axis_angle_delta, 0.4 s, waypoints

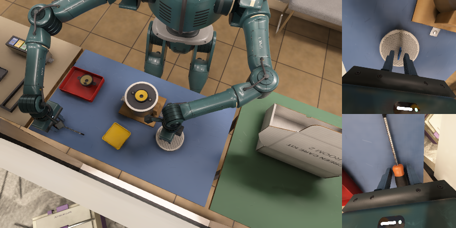R 516 -450 12, -1 0 -100, 98 -21 -1, 40. L 491 24 56, 0 0 -100, -97 26 1, 26. Base. Camera 754 24 903, -39 -1 -92, -16 99 5

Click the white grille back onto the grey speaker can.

right position: 0.0 0.0 2.6; rotation: -0.45 -0.88 -0.16 0.2; gripper: 4.6
left position: 0.0 0.0 -2.0; rotation: -0.63 -0.78 0.02 0.1; gripper: 0.0
base: 0.0 0.0 0.0
